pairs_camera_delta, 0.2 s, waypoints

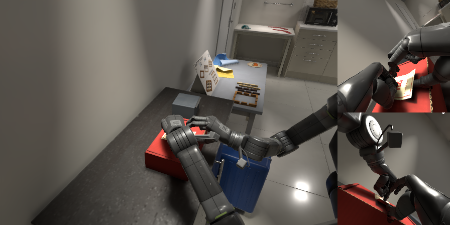R 79 73 776, -82 20 53, -41 -86 -31, 37, tips 16 18 124, 23 70 125, 6 70 125, -10 40 66, -21 40 58. L 25 81 806, -8 48 87, 10 87 -48, 0, tips 21 -44 80, 17 -48 125, 7 -44 75, -10 -40 66, -22 -39 60. Base. Camera 587, 2 -84 -54

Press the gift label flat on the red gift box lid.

R: position x=+10 y=+1 z=-4 rotation rx=+0.0 ry=+0.2 rz=-0.1 grip=-1 thumb thumb_x=+0 thumb_y=+1 thumb_z=+1 index index_x=+0 index_y=+1 index_z=+0 ring ring_x=+0 ring_y=+0 ring_z=-1 little little_x=+0 little_y=+0 little_z=+0 | L: position x=+0 y=+5 z=+3 rotation rx=-0.7 ry=-0.5 rz=-0.7 thumb thumb_x=+1 thumb_y=+0 thumb_z=+0 index index_x=+0 index_y=+3 index_z=-1 middle middle_x=+0 middle_y=+0 middle_z=+0 ring ring_x=+0 ring_y=+0 ring_z=+0 little little_x=+0 little_y=+0 little_z=-1 | base forward=+0 left=+0 turn_left=+0.0
